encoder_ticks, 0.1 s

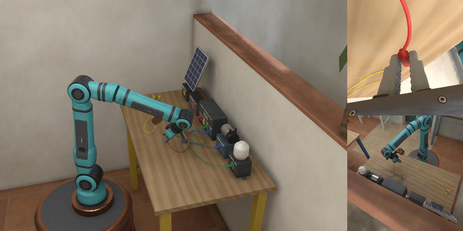R joints 31 -1 110 16 102 -152, 483 -183 72, -29 49 -82, -86 -50 0, 13. Camera -124 -1748 1248, 33 79 -52, 92 -39 0
2402,2035,3302,2232,3209,314,13

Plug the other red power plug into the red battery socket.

2381,2020,3299,2324,3177,470,0
